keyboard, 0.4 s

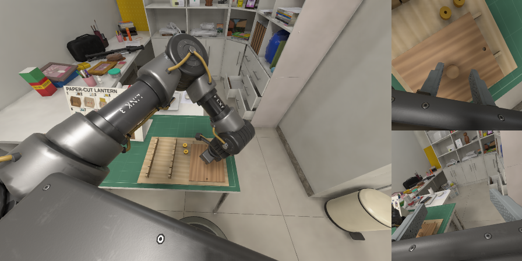R 530 261 131, -27 7 96, 96 15 26, 110. L 55 555 322, -19 92 34, 73 -10 68, 45. Base. Head 18 49. Camera 643, 0 76 65, 100 0 0

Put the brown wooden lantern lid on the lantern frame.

L> d1 f11
